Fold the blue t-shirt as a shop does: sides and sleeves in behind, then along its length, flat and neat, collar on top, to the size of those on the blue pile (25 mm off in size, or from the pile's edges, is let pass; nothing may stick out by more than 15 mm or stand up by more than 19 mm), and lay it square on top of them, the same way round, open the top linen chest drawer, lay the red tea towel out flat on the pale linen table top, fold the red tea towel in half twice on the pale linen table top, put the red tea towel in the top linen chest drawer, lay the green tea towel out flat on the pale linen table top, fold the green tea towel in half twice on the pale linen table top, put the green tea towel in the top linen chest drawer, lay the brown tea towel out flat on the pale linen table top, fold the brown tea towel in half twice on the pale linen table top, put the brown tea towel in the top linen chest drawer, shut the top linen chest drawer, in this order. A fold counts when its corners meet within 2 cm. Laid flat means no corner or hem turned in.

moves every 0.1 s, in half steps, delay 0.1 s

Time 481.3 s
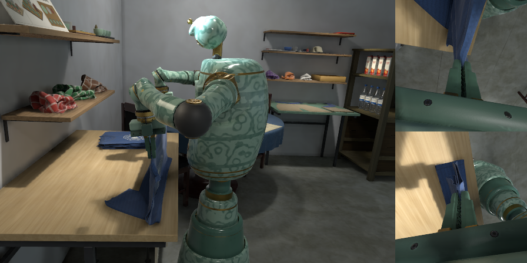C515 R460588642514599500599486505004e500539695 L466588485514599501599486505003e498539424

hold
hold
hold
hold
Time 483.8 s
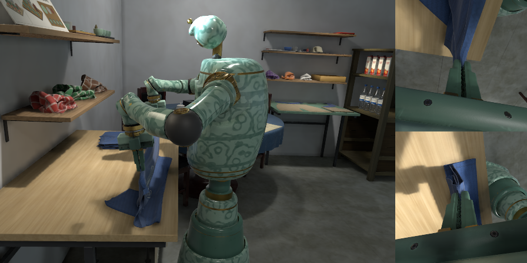C515 R449602641516599500599484505003e493553691 L455602484516599501599483505003e491546427

R466534498501500499500 L466536498
R465534500501500499500 L465536500500500497500
R463536498500500497500 L463536498
R463536498500500497500 L463536498499500499500
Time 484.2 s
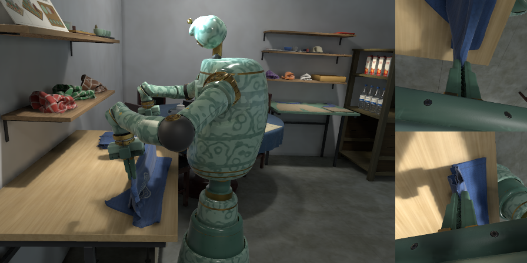C515 R442610641519598500598481505003e488560686 L448610484519598501598481505003e487551431

R463536498 L465536497500500497500
R465534500501500499500 L465534497
R465534500 L466534498501500499500
R466534498501500499500 L467534499500500497500
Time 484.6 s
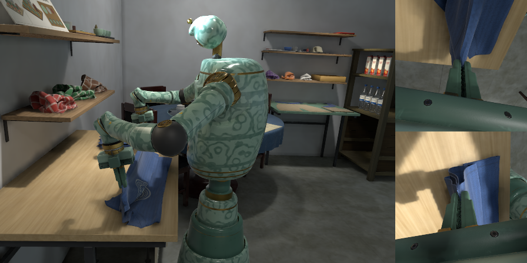C515 R434617641521598501598479505003e483566680 L440618483521598501598479504003e482556435

R466534498500500497500e478532468 L467534499
R467534499500500497500e479532467 L467532499500500497500
R467536499500500497500 L466534498500500497500
R466534498501500499500 L467534497500500497500
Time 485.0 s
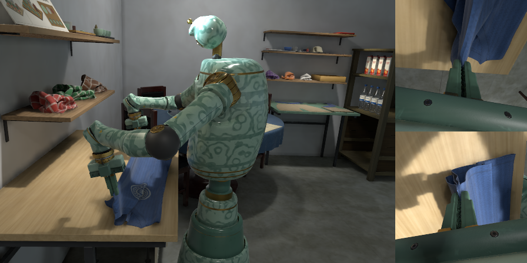C515 R427625640524597500597476505003e478573673 L433625483524597502597476504003e477561440

R467534497503500497500 L469534498500500497500
R469532498501500496500 L469534498
R467532499 L469532498499500499500
R467532499501500499500 L470530499500500497500
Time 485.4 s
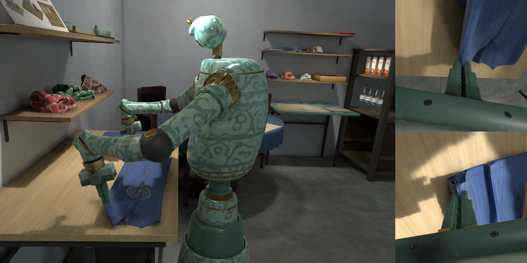C515 R420632640527596501596473505003e473577666 L426633483526596502596474504003e473565447

R470530499501500499500 L470528499500500497500
R473526499500500497500 L473528499500500497500
R475524501500500497500 L475524501500500497500
R476522499501500499500 L476522499500500497500
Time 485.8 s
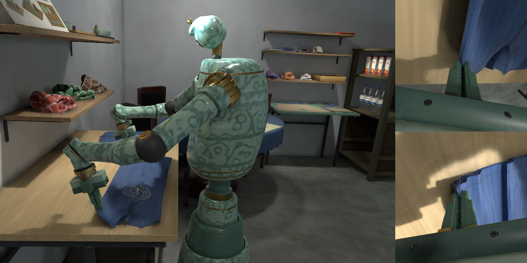C515 R414639640530595501595470505003e467579658 L420639483529596502595470504003e468568454

R476520499501500499500 L477520498
R479518499501500499500 L479518499499500499500
R480516498501500499500 L480516501500500497500
R482516499500500497500 L482516499500500497500
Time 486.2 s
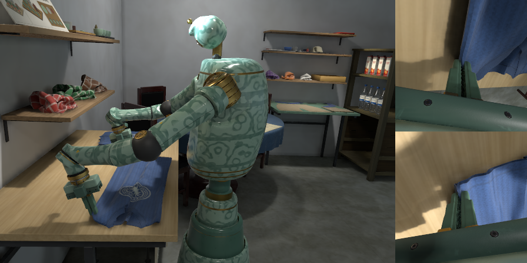C515 R409643639531595501595469505003e462578651 L415643482532595502595468504003e464569461

R483514500 L486514498499500499500
R492508500 L493508499499500499500
hold
L500498500
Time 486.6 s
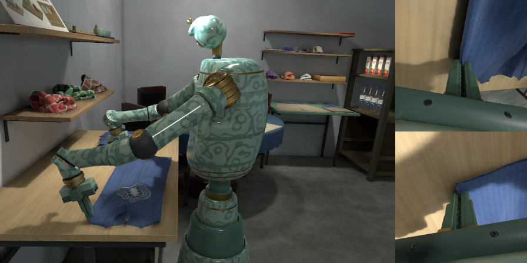C515 R407645639532595501595468505003e460577648 L413645482533594502594467504003e462570465

R500498500501500499500
hold
hold
hold
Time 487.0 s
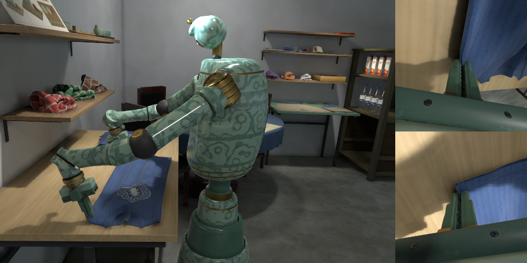C515 R407645639533594502594467504003e459577647 L413645482533595502594467504003e461570465

hold
R503500500
R504500501
hold
R501498501
hold
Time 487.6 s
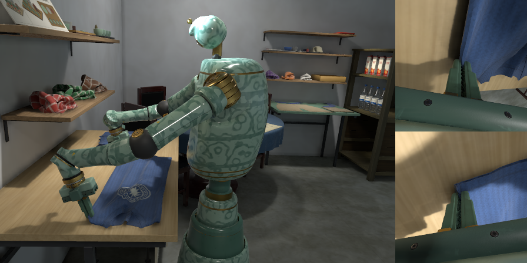C515 R407645639533594501594467504003e460577648 L413645482533595502594467504003e461570465

hold
R499498499 L496500499499500501500
R497498500500500503500 L492498500500500503500
R497500500 L489498500499500504500
R497500500 L490498499499500504500
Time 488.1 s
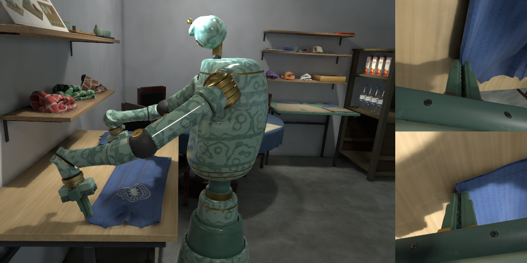C515 R407645639532595502595468504003e460577648 L411645482531595501595469504003e461569466

R496498499 L490500499499500504500
R494498500 L489500500502500504500
R496500502500500503500 L489500500502500504500
R496500502 L489498497499500504500
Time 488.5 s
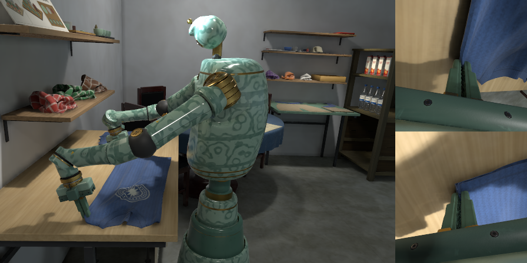C515 R406645639531595501595469505003e459577647 L409645482528596502596472504003e460569467

R497498500 L489498497499500504500
R496498499 L490498499499500504500
R494498500500500503500 L490500499499500504500
L490500499499500504500
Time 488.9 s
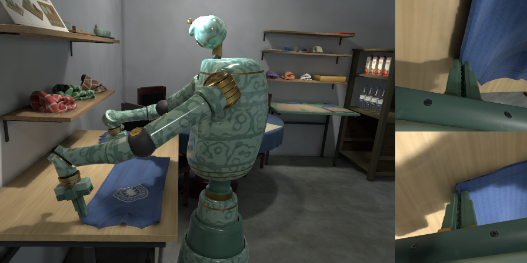C515 R405645639530595501595470504003e458577647 L406645482525597501597475504003e460569468

L494498500500500503500
R500500500 L497498500
hold
hold
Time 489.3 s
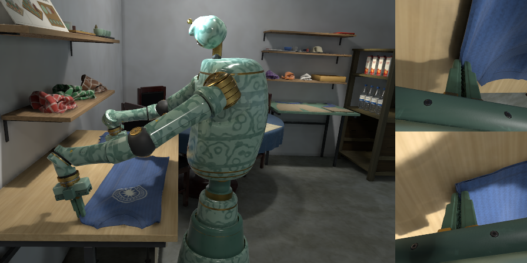C515 R404645639529596501595471504003e458577647 L405645482524597501597476504003e459569468

hold
hold
R501498501500500500510 L501500501500500500510
R501498501500500500506 L501500501500500500506
hold
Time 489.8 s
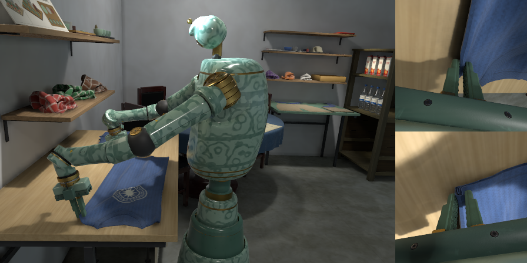C515 R404645639529596501595471504009e459577647 L406645482524597501597476504012e459569468

R501500499500500500497 L501498499
L501498499500500500497
R500500500500500500505
R500498500500500500512 L500498500500500500512
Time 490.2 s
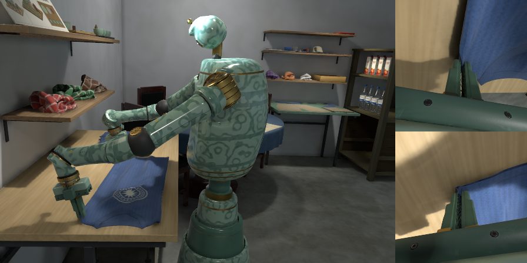C515 R404645639529596501595471504009e459577647 L406645482524597501597476504004e460569468

hold
hold
L501500501
R501500501500500500508 L501500501500500500508
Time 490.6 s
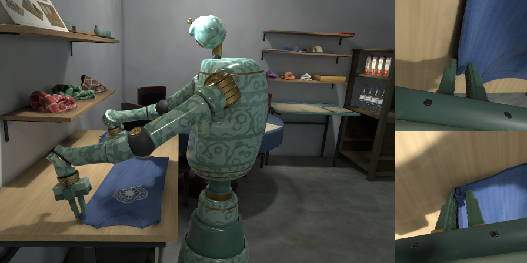C515 R404645639529596501595471504016e458577647 L405645482524597501597476504016e459569468

hold
R500498500 L500498500
R497492500 L499492499
R496486499 L496486499
